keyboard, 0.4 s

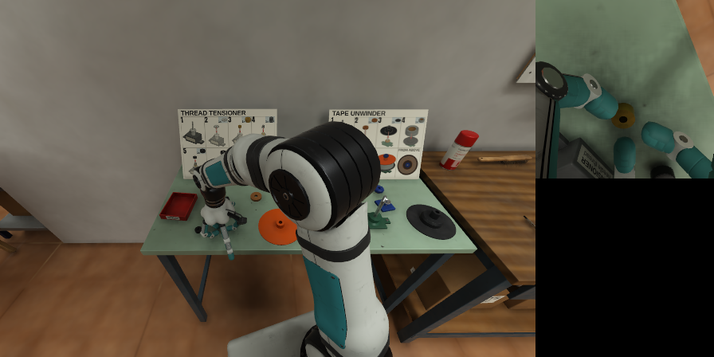R -158 633 444, 0 100 0, -99 0 -10, 28, tips 0 -22 133, 110 -36 132, 13 17 133, -13 17 132, -110 -36 131. Base. Head -17 41. Camera 645, 0 66 75, 100 0 0

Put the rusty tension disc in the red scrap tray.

> a4 r58 w10 index 2 -1 -2 little 0 0 -1
